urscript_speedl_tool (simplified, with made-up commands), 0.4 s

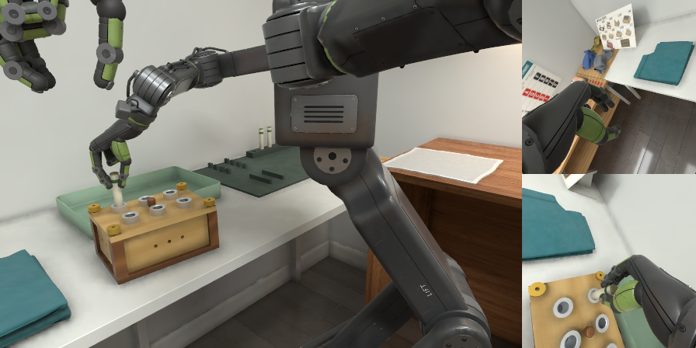R -318 258 763, -1 100 3, -99 -2 13, 9, tips 15 33 125, 24 56 125, 6 59 126, -10 43 56, -22 41 51. L -160 15 332, -1 100 0, 99 1 12, 34, tips 15 -22 125, 24 -71 125, 6 -71 125, -10 -40 66, -21 -39 59. Base. Camera 1192, -1 31 95, 100 3 0

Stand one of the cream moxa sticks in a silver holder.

right: speedl(in_tool([0.001, -0.001, 0.035, 0.00, 0.00, 0.00]), a=5)
right: rq_move(255)
right: set_thumb([0.000, 0.000, 0.000])
right: set_index([0.000, 0.000, 0.000])
right: set_middle([0.000, 0.000, 0.000])
right: set_ring([0.000, 0.000, 0.000])
right: set_little([0.000, 0.000, 0.000])
left: speedl(in_tool([0.000, 0.000, 0.000, 0.00, 0.00, 0.00]), a=5)
left: rq_move(166)
left: set_thumb([0.000, 0.000, 0.000])
left: set_index([0.000, 0.000, 0.000])
left: set_middle([0.000, 0.000, 0.000])
left: set_ring([0.000, 0.000, 0.000])
left: set_little([0.000, 0.000, 0.000])
set_base([0.000, 0.000, 0.000])
